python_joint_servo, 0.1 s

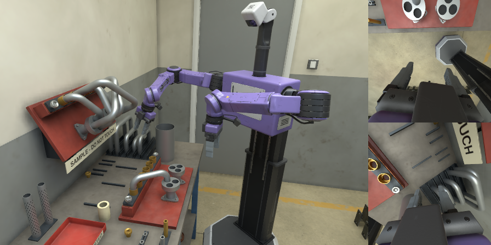R joints 104 70 70 112 -78 -100 51, 507 -372 1013, 22 -27 -94, 35 -88 33, 44. L joints 109 35 75 117 -48 -96 48, 404 71 1051, 0 0 -100, -87 -50 0, 81. Torso joints 821. Base. Camera 1061 717 1523, -57 -74 -36, -79 61 2
right.servo_j([1.815, 1.230, 1.218, 1.958, -1.361, -1.740, 0.894])
right.gripper.move(0.044)
left.servo_j([1.902, 0.617, 1.315, 2.044, -0.845, -1.674, 0.833])
left.gripper.move(0.081)
torso.move(0.821)
base.move(0.000, 0.000, 0.000)

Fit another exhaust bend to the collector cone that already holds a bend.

right.servo_j([1.816, 1.456, 1.190, 1.999, -1.495, -1.656, 0.544])
left.servo_j([1.903, 0.616, 1.315, 2.045, -0.846, -1.674, 0.834])
